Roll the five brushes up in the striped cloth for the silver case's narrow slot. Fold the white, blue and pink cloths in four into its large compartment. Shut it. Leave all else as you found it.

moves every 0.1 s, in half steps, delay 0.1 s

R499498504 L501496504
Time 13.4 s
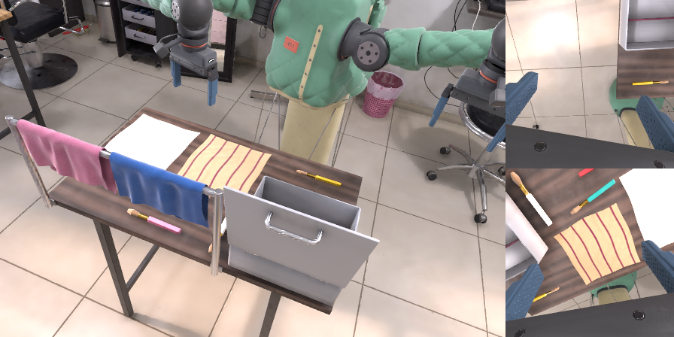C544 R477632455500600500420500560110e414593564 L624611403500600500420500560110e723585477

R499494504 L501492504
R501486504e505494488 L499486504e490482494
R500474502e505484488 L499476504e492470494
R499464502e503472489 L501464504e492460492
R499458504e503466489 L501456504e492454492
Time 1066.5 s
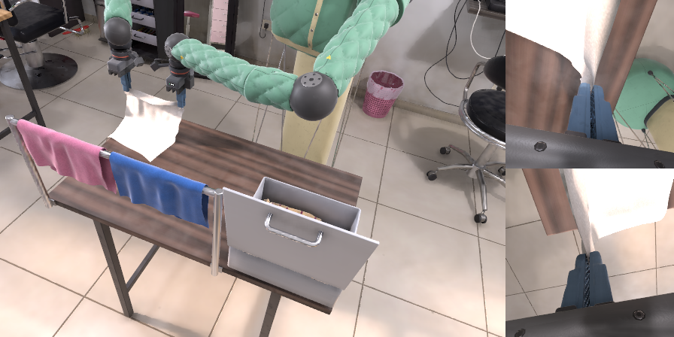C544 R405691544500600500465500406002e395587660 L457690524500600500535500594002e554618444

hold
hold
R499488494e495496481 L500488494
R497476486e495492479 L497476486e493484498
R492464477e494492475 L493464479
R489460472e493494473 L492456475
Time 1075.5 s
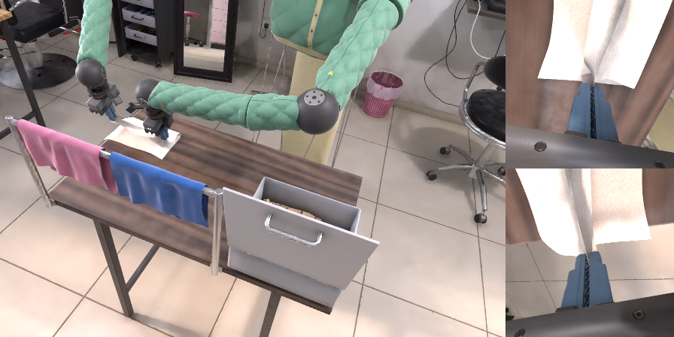C544 R395711523510597524466526410002e392595622 L446710500510596524534474590002e558629446

R497528486495500503500 L496532484495500503500
R498524490493500504500 L497526488493500504500
R499516494495500503500 L500520492
R500512498495500503500 L501514496494500501500
R502504500 L501508498
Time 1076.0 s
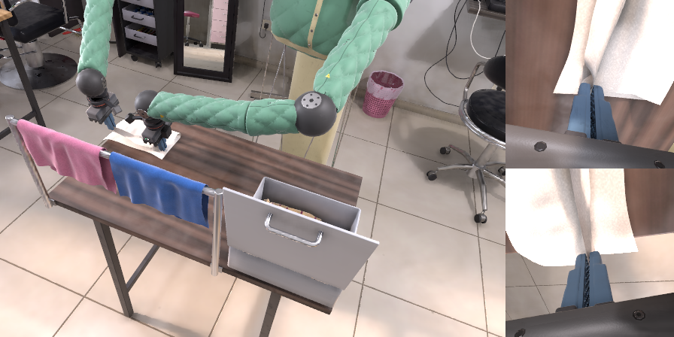C544 R394718520508598520465522409002e392599619 L444718496508598521534478591002e558632448

R502500500
L504498499
hold
R502496501
R502496501500500500527 L502496500500500500523
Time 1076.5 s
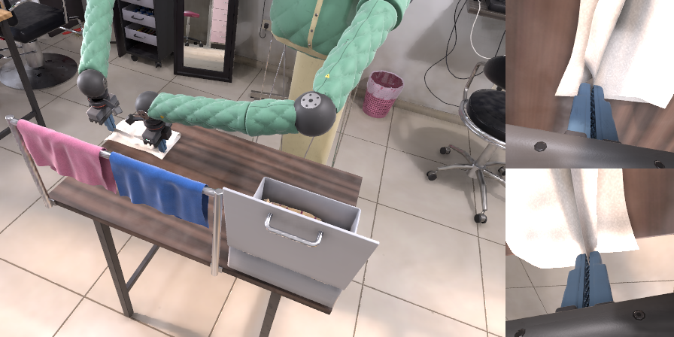C544 R394719520507598519465520408002e392599619 L444719496507598519534479592002e557633448

hold
hold
hold
hold
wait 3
R501474498e500494484 L501476498
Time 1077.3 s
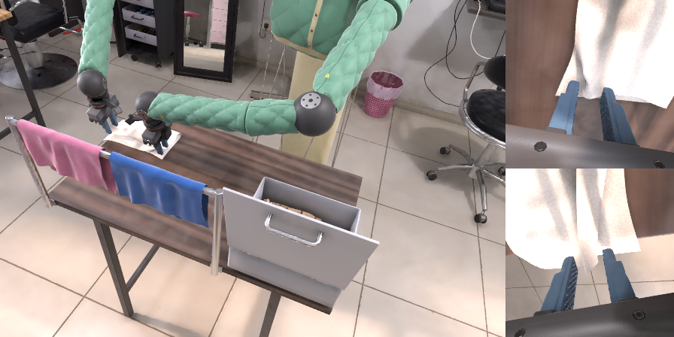C544 R394719520508598519465520408029e392599619 L444719496508598519534479592025e557633448

R499452494e498484490 L500456494e491478496
R497438495493504498500e497480513 L502440493495500503500
R495440503486508495500 L508434498489500505500
R487446516482510494500 L517434502485500506500
R481450521480512493500 L524436504483500506500
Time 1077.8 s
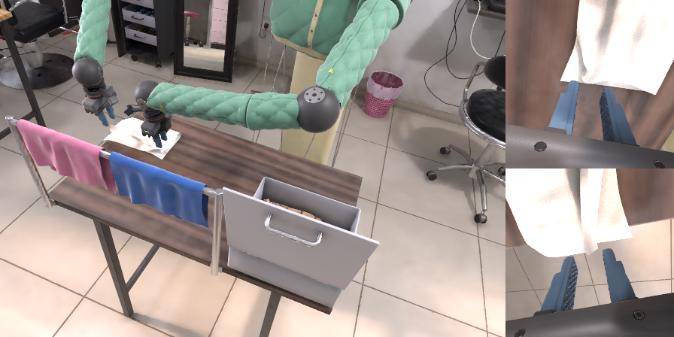C544 R393710519509598515464518409029e392594625 L444710495506598517535482592025e558626445

R482464525482510494500 L526450506487500505500
R485476522486508495500 L522462507490500502500
R493488512 L515478502494500501500
hold
hold
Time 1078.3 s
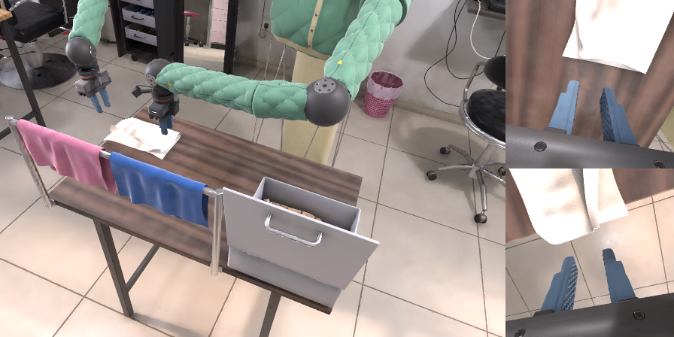C544 R388701525515599500457506410029e392592640 L449697496502600505535495594025e561618440

R502496501
hold
hold
L503494503
R502496501
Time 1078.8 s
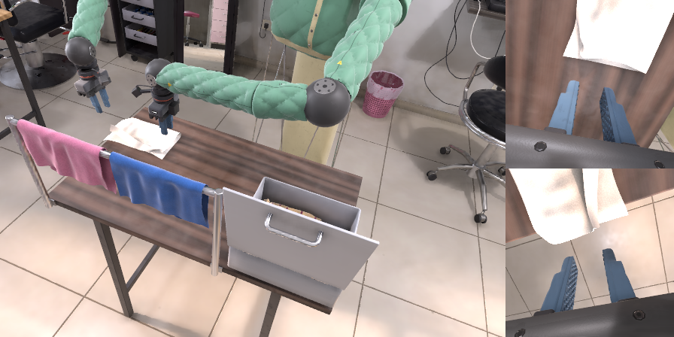C544 R388701525515599500457506410029e392592640 L449697496502600505535495594025e561618440

L502496501
hold
hold
R508498498 L504502499501500506500
R513502495499498502500 L506510499503500512500
R520504489500496506500 L509518496505500519500e529522493
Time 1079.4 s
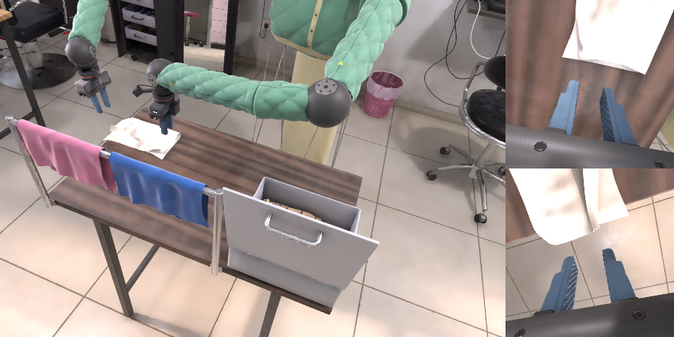C544 R388701524515599500457506410029e392592640 L449697496499600505535495594025e562619440

R521506486500496508500 L509522496506500523500
R523508486500496508500 L508524492508500525500
R524510488500496506500 L509526494509500527500
R525510485500496506500e499508463 L509526494507498527500
R523510486500496508500e498506461 L509526496507498527500
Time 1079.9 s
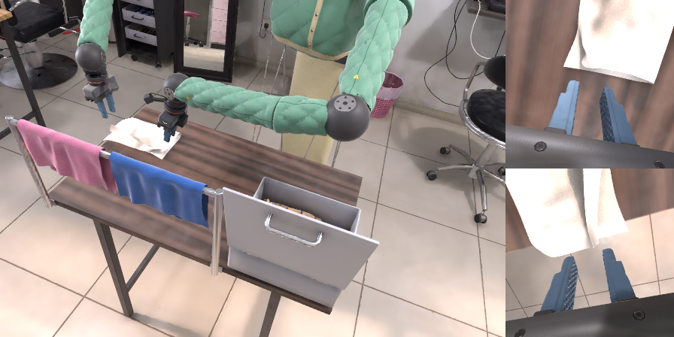C544 R394704521509600500460503408029e392593636 L451704494478597511536497593025e575626436

R523508486500496508500 L509524494507500527500
R523510486500496508500 L511524493509500527500
R522506488500496506500 L509520494508500525500
R520506491500496506500 L507516496505500521500
R515504492 L505514497504500516500
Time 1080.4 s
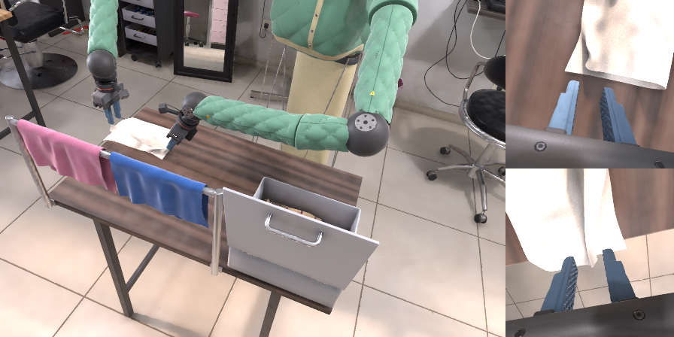C544 R399707517502600500463501407029e392594631 L452711492457588517536499593025e590636436

R511502493499498502500 L504508499503500512500
L504502499
R504498501
L502498501500500502500
hold
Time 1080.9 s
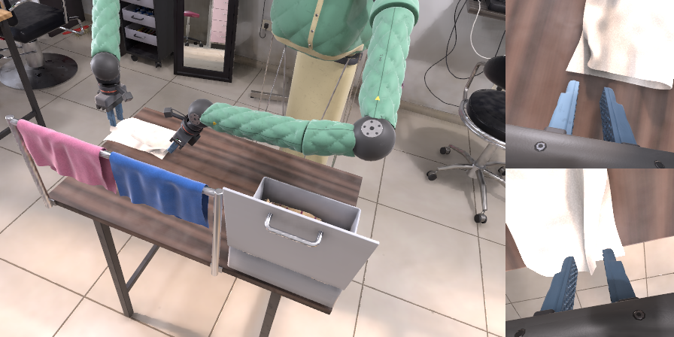C544 R400708516500600499464499407029e392595629 L453713492451585519536500593025e595640436

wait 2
L502496501
R502498500
hold
R504498499
R504496499
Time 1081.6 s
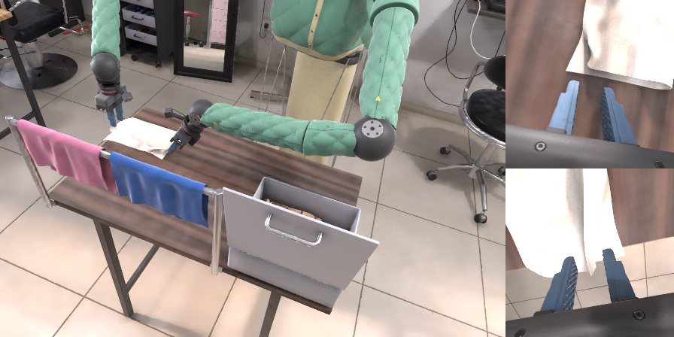C544 R401708516501600499464499407029e392595629 L453713492450585519535500593025e596640436

hold
hold
R506504500500500502497
R511512501
R515522500
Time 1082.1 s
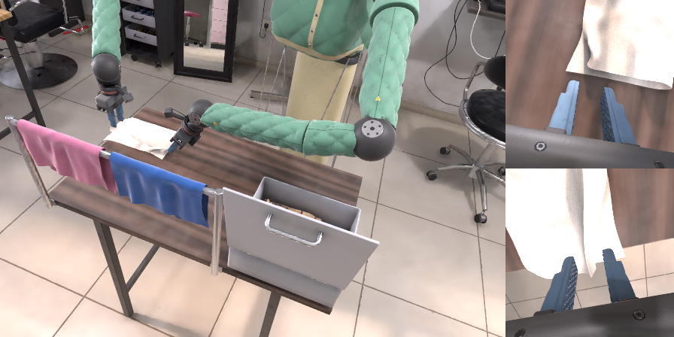C544 R401709516500600499464499407027e392595629 L453713492450585519535500593025e596640436

R513526501500500500497
R508528500
R504528501500500500497e503516470
R504528501
R504524499500500500497
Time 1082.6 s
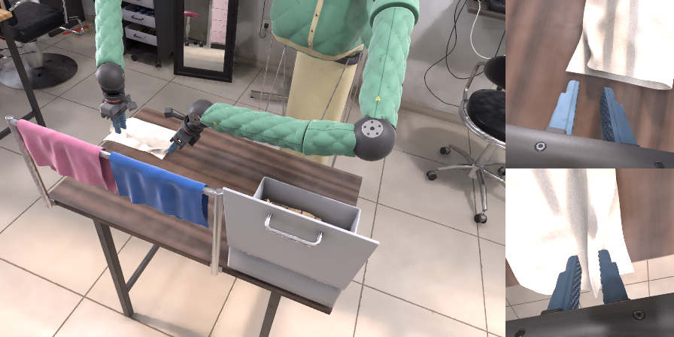C544 R403716516500600500464500407020e392598626 L453713492450585519535500593025e596640436

R502522501
R502514501500500500497
R502504501
R502500501500500500497
hold
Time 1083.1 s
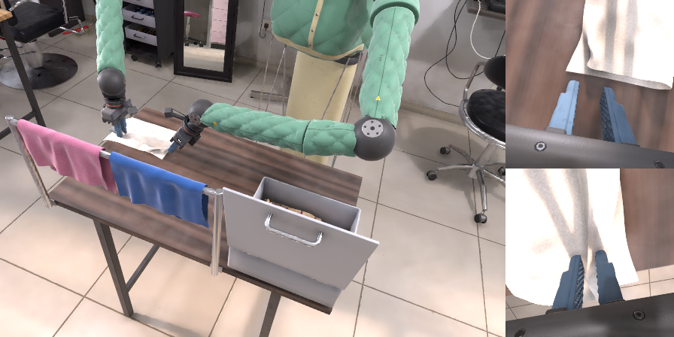C544 R403721516500600500464500407012e392600624 L453713492450585519535500593025e596640436

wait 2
R500500494500500502534
R497500488
R496500484
R498500486
hold
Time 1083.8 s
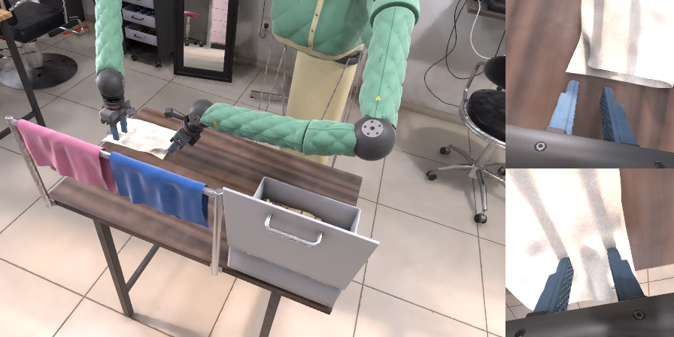C544 R402721514500600500464500407045e393601622 L453713492450585519536500593025e595640436

R501500498
hold
hold
R500480506
R496460509
R494450510
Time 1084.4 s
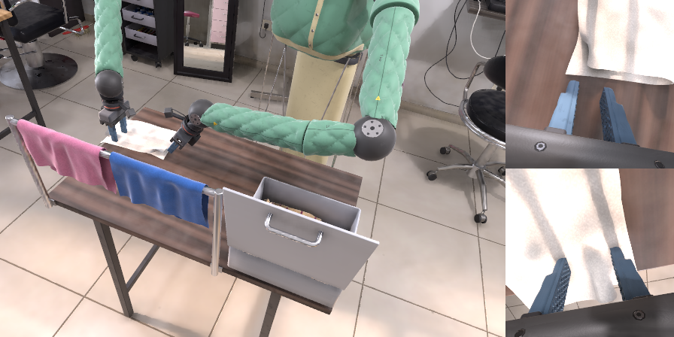C544 R402720513500600500464500407046e392600622 L453713492450585519536500593025e595640436

R496452509e497482505
R498470507e499490494
hold
hold
hold
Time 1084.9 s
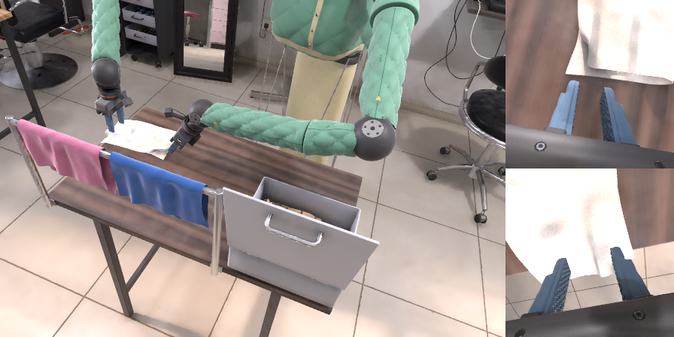C544 R400712514500600500464500407046e392596626 L453713492450585519535500594025e596640436

R499494504499502496504 L506482500500498498540
R497490505499506494500 L513466501499498494540
R494486508498510492500 L518452499498498492540e490468486
R491486506498512490500 L522444496498496492534e492462484
R488486509497514488500 L526434495498496490500
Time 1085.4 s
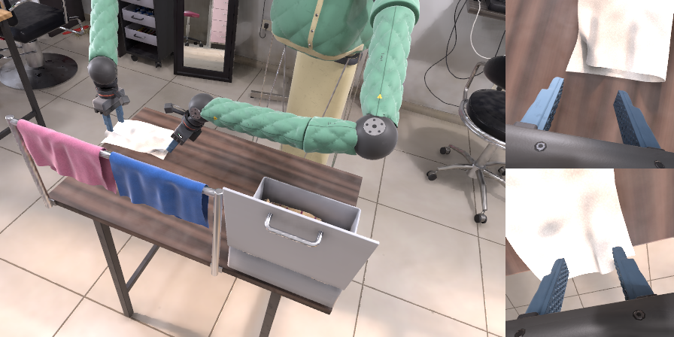C544 R399711515504600499461500408050e392596628 L455707492453587517534500594065e596636434

R488484509498516486500 L531430494499496488500
R488484509498518486500 L537426493498496486500
R486484510498520484500 L545422491498494484500
R484484510496524483500 L553424489498494484500
R484484510495524481500 L559432487498492484500e514452482
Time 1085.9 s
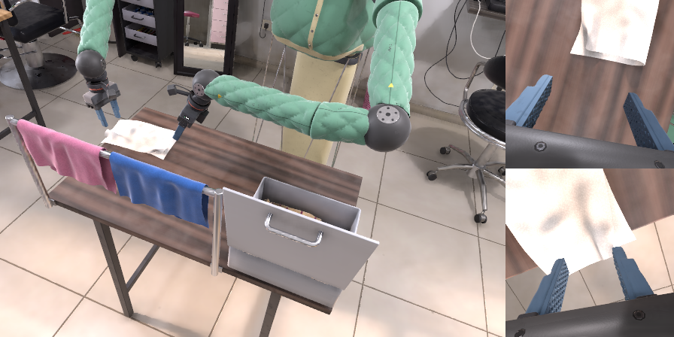C544 R395708517516599496447505415050e392596634 L463689490462591514530498595080e598624429

R486488510497522480500 L562440486499492488500e528454480
R486490510499524480500 L568446483499490490500
R490496509503522479500 L577452478500488492500
R490498509505522478500 L585454476500488494500
R490496509507520478500e501516479 L593456474502488493500
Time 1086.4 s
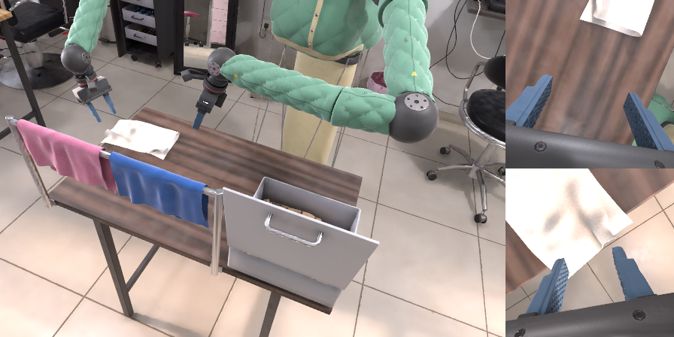C544 R391706520532594489432515428050e393598639 L480674486471595510521496598080e609613424

R488498511507520478500e501516479 L596460473502488491500
R488500509507520478500e500518477 L600462472500488492500
R488504511507520478500 L604464471500488492500
R490502509507520478500 L605466467502488493500e598470502
R490502509507520478500 L607468466502488493500e601468507
